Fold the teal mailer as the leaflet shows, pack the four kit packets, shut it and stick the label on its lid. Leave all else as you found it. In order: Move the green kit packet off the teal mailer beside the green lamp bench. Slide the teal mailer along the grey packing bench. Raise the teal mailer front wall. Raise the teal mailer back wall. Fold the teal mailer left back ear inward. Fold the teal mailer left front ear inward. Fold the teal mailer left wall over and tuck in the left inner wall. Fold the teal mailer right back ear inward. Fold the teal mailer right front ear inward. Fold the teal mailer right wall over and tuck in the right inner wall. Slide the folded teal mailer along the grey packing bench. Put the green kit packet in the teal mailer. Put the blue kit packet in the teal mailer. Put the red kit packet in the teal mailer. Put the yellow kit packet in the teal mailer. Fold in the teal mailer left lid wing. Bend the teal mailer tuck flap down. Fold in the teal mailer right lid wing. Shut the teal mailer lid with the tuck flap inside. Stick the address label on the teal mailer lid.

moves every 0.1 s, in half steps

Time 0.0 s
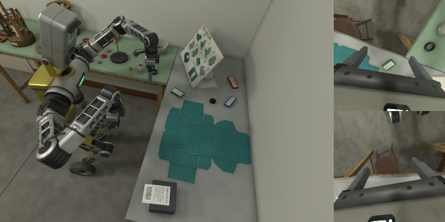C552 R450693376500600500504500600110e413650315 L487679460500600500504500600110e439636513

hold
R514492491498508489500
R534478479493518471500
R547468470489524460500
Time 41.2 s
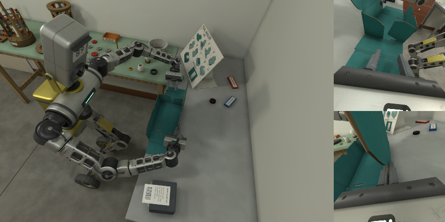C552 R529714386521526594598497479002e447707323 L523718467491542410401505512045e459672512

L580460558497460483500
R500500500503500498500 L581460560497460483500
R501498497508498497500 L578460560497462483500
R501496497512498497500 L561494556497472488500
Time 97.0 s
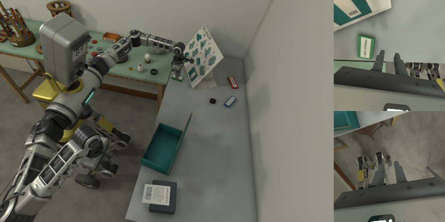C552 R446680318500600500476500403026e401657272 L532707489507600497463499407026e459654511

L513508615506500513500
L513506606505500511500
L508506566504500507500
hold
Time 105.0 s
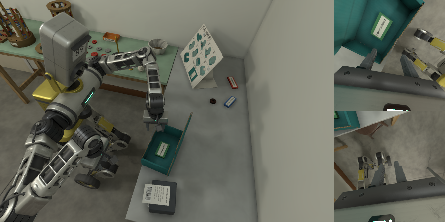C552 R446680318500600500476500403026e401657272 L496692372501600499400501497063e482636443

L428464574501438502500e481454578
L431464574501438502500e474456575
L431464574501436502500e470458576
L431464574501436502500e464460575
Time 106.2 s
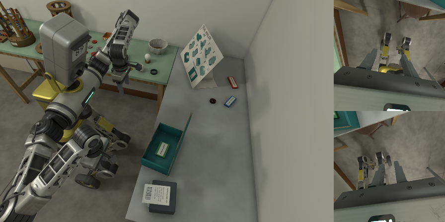C552 R446680318500600500476500403026e401657272 L454670417501600500476500403063e456616489

hold
hold
B500500502
L500500500 B500500509
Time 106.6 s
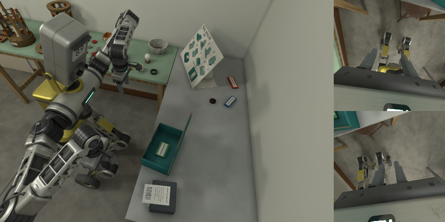C552 R446680318500600500476500403026e401657272 L454670416500600500477500403063e456616489

B499500519
R501500502 B498500530
L498500501 B498500540
B498500548
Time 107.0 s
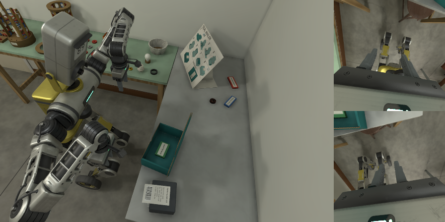C552 R452680324500600500485500401026e412657274 L452670422500600500485500401063e448616494

L501500502 B498500556
B497500563
R501500502 B497500568
B497500572
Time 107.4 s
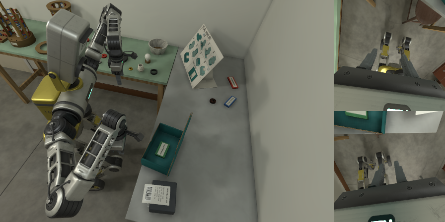C552 R465680338500600500504500400026e435657280 L446670434500600500504500400063e428616504

B496499576
B496499578
B496500578
B497500577
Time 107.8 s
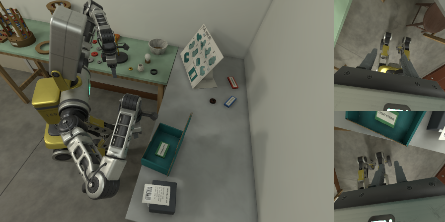C552 R476680357500600500527500404026e460657295 L435670447500600500528500404063e401616511

B497500575
B497500572
B497500567
B497500560
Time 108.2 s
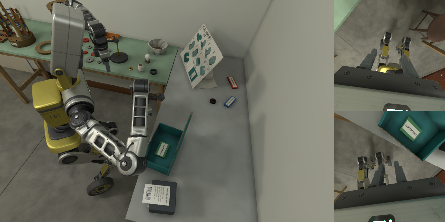C552 R482680378500600500548500412026e481657314 L422670456500600500548500412063e375616511

B497500553
B498500545
B499499536
R502500499 B499499526
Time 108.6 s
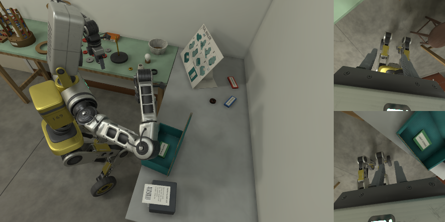C552 R484680392500600500560500420026e492657328 L413670461500600500560500420063e359616508

R501500497 B499500516
hold
L502500499 B501500501
L502500499 B502500501
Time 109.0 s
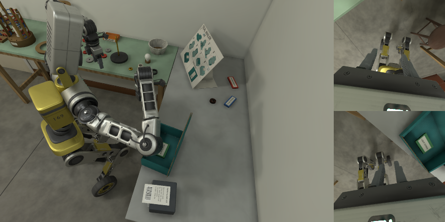C552 R484680395500600500562500422026e494657331 L412670461500600500563500422063e356616507

B503500503
R500500500 B505500504
B506500505
B507500506
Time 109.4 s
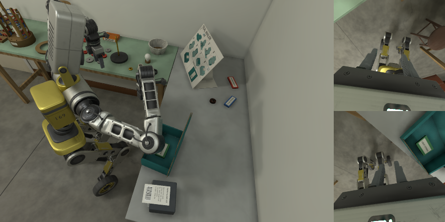C552 R486680397500600500563500423026e496657333 L413670463500600500563500423063e356616508

B508500507
B508500508
B509500508
B510500508
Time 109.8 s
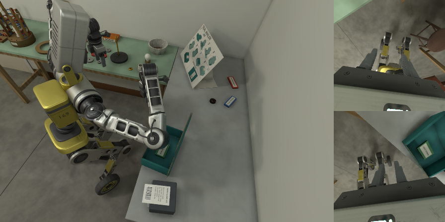C552 R489680401500600500565500424026e500657338 L414670466500600500565500424063e357616510

B510500509
B510500509
B510500509
B510500508
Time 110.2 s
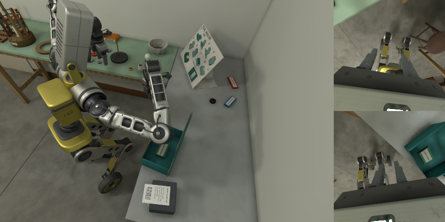C552 R492680407500600500567500426026e505657344 L416670469500600500567500426063e357616512

B510500508
B509501508
B508501507
B507500506
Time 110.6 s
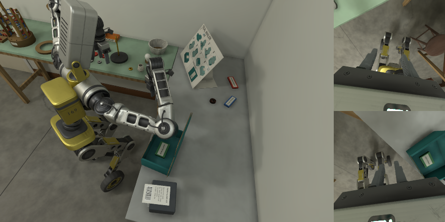C552 R495680413500600500569500427026e510657350 L417670473500600500569500428063e357616514

B506499505
B505500504
B504500503
B502500502
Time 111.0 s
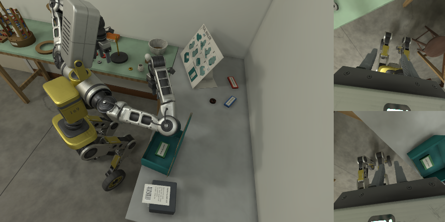C552 R497680415500600500570500428026e512657353 L418670475500600500570500429063e358616515

hold
hold
B501500501
hold
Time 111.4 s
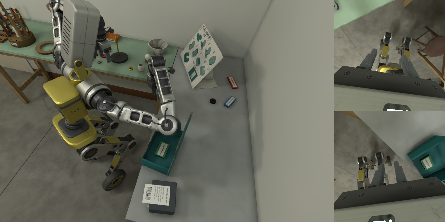C552 R497680416500600500570500429026e513657353 L418670475500600500570500429063e358616515

B501500501
B502500501
B502500502
B502500502
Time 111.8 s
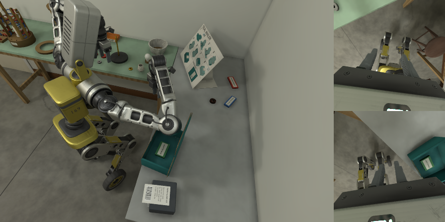C552 R497680417500600500570500429026e513657354 L418670476500600500570500429063e358616515

B503500502
B503500502
B503500503
B503500503
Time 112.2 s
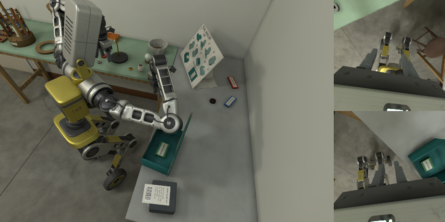C552 R498680418500600500571500429026e515657356 L419670477500600500571500430063e358616516

B504500503
B504500503
B504500504
B504500504
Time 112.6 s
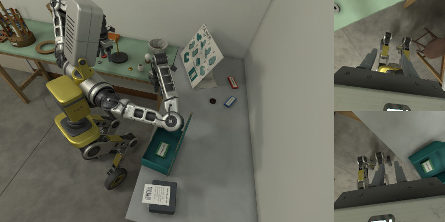C552 R499680420500600500571500430026e516657358 L419670478500600500572500430063e358616516

B505500504
B505500504
B505500504
B505500504
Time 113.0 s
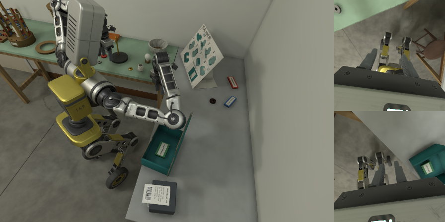C552 R501680423500600500572500431026e519657361 L420670480500600500573500431063e358616518

B505500505
B505500505
B505500505
B506500504
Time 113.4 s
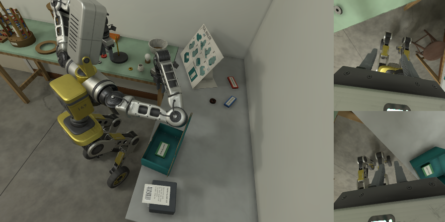C552 R502680426500600500573500432026e521657365 L420670482500600500574500432063e358616519

B506500504
B505500505
B505500505
B505500504
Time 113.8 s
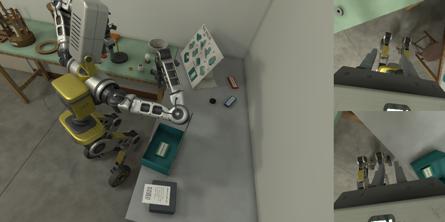C552 R504680430500600500574500433026e523657368 L421670484500600500575500433063e359616520

B505500504
B505500504
B505500504
B505500504
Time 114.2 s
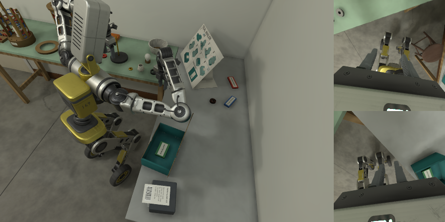C552 R505680433500600500575500434026e525657371 L422670486500600500575500434063e359616521

B505500504
B504500504
B504500504
B504500504
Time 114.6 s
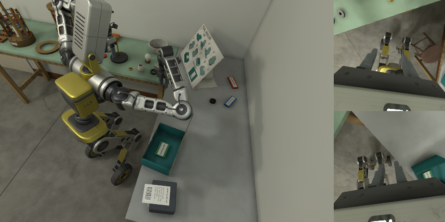C552 R506680435500600500576500435026e527657374 L422670487500600500576500435063e359616522

B504500503
B503500502
B503500502
B503500503
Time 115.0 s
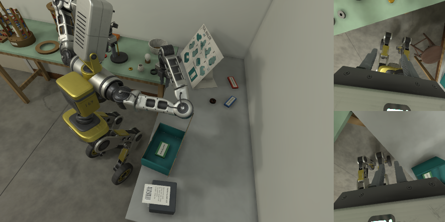C552 R507680437500600500576500436026e529657376 L423670489500600500577500436063e359616522

B502500503
B502500502
hold
B501500501
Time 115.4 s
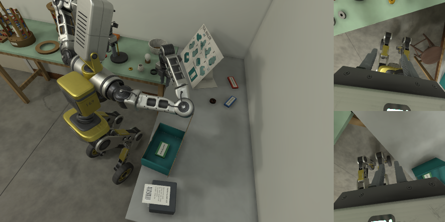C552 R508680439500600500577500436026e530657378 L423670489500600500577500436063e359616523

B501500501
hold
B501500500
B508500506
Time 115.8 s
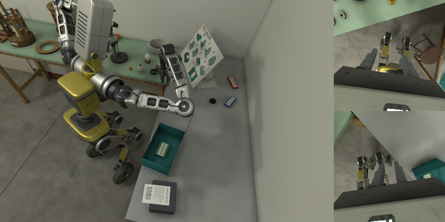C552 R508680439500600500577500436026e530657378 L423670490500600500577500436063e359616523

B521501518
B533501529
B537501532
B530501525
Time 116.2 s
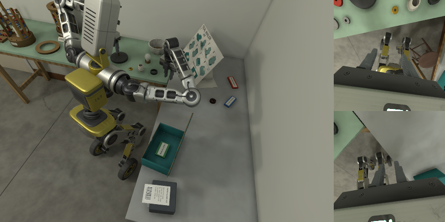C552 R514680456500600500581500442026e540657397 L426670501500600500582500442063e359616529

B515500513
B502500512
B498500525
B499500542
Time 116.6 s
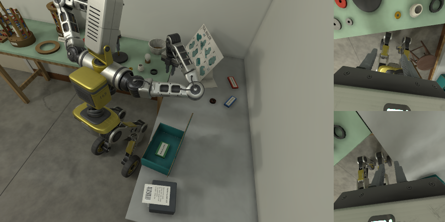C552 R515680465500600500585500447026e544657408 L424670504500600500585500447063e356616529

B501500553
R499500503 B501500554
B501500545
R500500500 B501500529
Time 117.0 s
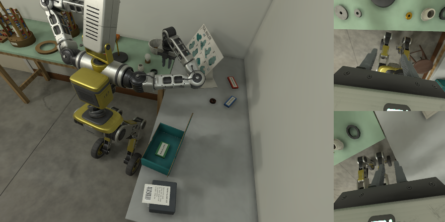C552 R509680480500600500592500461026e548657428 L414670504500600500592500461063e343616518

hold
R501500497
R501500497
hold
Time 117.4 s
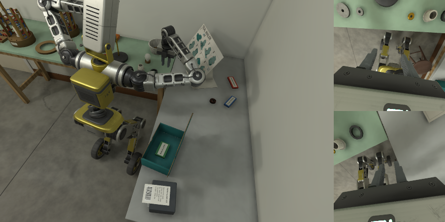C552 R508680481500600500593500462026e548657430 L413670504500600500593500462063e342616517

hold
R549500507500500500530e500500474
R598500513e500502455
R616500512e498500456
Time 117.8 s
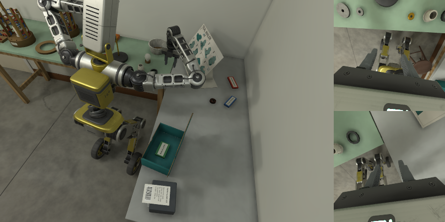C552 R519680483500600500592500462056e548657425 L413670504500600500593500462063e342616517

R616500507e496494464
R617498502e497496469
R618498496501502497500e498500478
R618498489502504496500e498504482
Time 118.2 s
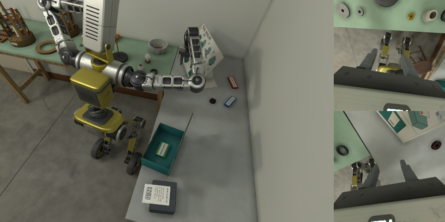C552 R544680483500600500592500461056e547656419 L413670504500600500593500462063e342616517

R617498483504506495500e498506482
R616500474504506495500e497506481
R614504468506508494500
R611508463507510493500
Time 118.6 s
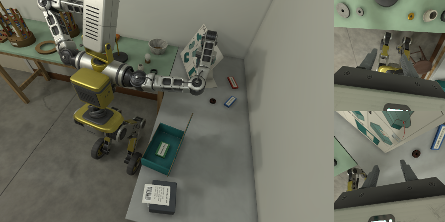C552 R570680478502600503590499457056e547657416 L413670505500600500593500463063e342616517

R608514458507512493500
R606524454507514493500
R600534453509514492500
R595548452509514492500
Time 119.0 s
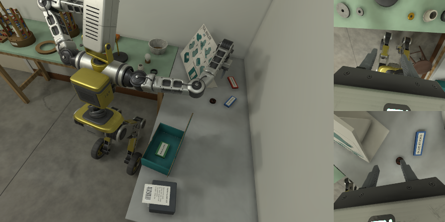C552 R592685468507599509585498448056e547660413 L413670505500600500593500463063e342616517

R589558450509514492500
R585564451512516493500
R582568450512516493500
R580572451510516494500
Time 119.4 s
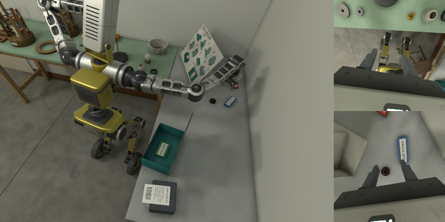C552 R611698457513598516579499438056e546663410 L413670504500600500593500463063e342616517

R574568456510514494500
R545542474
R515514490502504496500
hold
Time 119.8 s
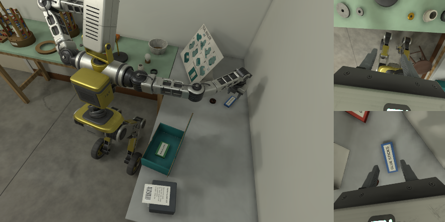C552 R621708451517597519574500433056e546664411 L413670505500600500593500463063e342616517

hold
R505532504500498500500
R508560509
R508564509500498500500
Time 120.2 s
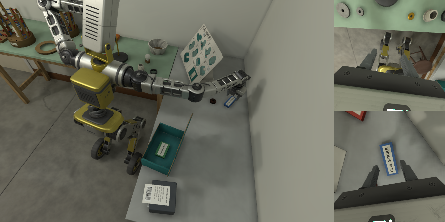C552 R622715452517597519575500434056e547665412 L413670504500600500593500462063e342616517

R506552506
R505542504
R503534505
R502520503
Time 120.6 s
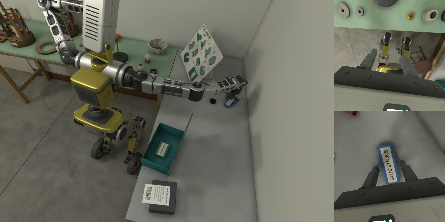C552 R623725453517597519575500434056e547666415 L413670505500600500593500462063e342616517

hold
hold
R499500498500500500480
hold
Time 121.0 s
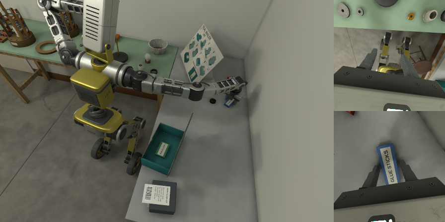C552 R623725453517597519575500434041e547667415 L413670505500600500593500463063e342616517

hold
R500500500500500500495
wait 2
R494450502500492500500
R483400503498480501500
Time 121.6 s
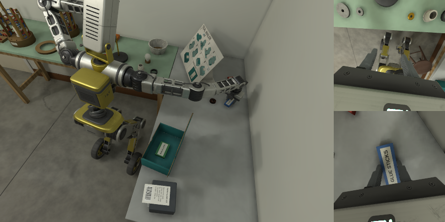C552 R623721453517597520577500436038e547666414 L413670505500600500593500463063e342616517

R465384505495462503500
R450394508492446503500
R443396508494438502500
R439396505495436503500
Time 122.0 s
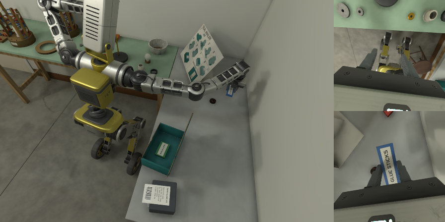C552 R613697455509597521595499468038e546662411 L413670505500600500593500463063e342616517

R435398510498436504500
R434404516498438504500
R445430518499452503500
R458456520501466502500e499482506
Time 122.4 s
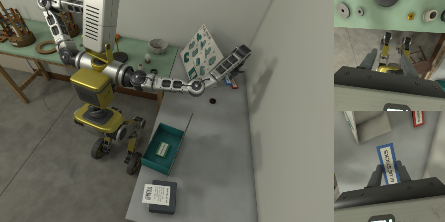C552 R600677457498598521600500510038e547658414 L413670505500600500593500463063e342616517

R465468520501474502500e497474499
R466466521501476502500e494468499
R461466525501474502500e494468499
R440466543504468502500e493470497
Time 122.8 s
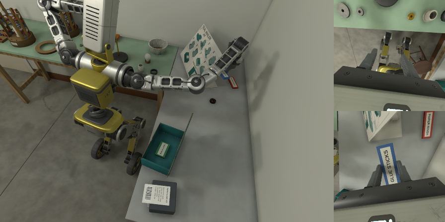C552 R592670462493598521596501530038e546652413 L413670505500600500593500462063e342616517

R419466563504462502500e495476503
R408478572503466501500e497484507
R406494576504472502500e500492507
R407510573504478502500
